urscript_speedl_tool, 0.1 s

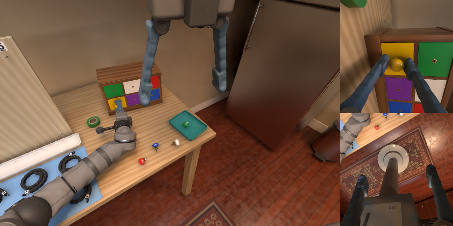R 24 175 238, 0 100 0, 96 0 27, 124. L -259 560 619, -34 13 93, 15 -97 19, 34. Camera 1430, 0 70 71, 100 0 0

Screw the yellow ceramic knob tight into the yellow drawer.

speedl(in_tool([0.000, 0.000, 0.000, 0.00, 0.00, 0.00]), a=5) # right
rq_move(0) # right
speedl(in_tool([0.003, 0.001, 0.008, 0.01, -0.02, -0.08]), a=5) # left
rq_move(185) # left
